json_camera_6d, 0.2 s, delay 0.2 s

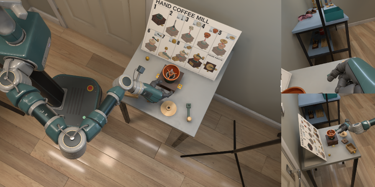R 114 -30 1216, 59 -29 76, 65 72 -23, 36, tips 15 13 124, 15 84 126, 6 44 74, -10 40 66, -21 39 60. Base. Camera 1283, -2 -29 -96
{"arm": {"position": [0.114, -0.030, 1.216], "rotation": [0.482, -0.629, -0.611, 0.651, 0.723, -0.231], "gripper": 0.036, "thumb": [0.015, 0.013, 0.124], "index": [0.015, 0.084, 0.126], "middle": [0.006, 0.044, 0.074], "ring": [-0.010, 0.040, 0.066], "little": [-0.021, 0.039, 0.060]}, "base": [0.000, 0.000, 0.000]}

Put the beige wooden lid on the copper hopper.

{"arm": {"position": [0.114, 0.034, 1.257], "rotation": [0.609, -0.399, -0.686, 0.264, 0.917, -0.299], "gripper": 0.027, "thumb": [0.015, 0.017, 0.124], "index": [0.015, 0.075, 0.126], "middle": [0.006, 0.044, 0.074], "ring": [-0.010, 0.040, 0.066], "little": [-0.021, 0.039, 0.060]}, "base": [0.000, 0.000, 0.000]}
